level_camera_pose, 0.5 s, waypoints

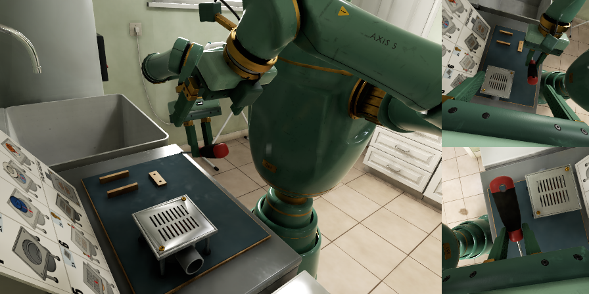R -18 324 565, 24 91 -35, -81 -2 -58, 26. L -5 180 444, -35 82 45, 80 2 59, 110. Base. Camera 499, 4 48 87, 100 -8 0
R496581391524591465419498442026 L499545361465582545580502559110 B500500500

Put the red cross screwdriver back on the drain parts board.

R500602410500600499419499442000
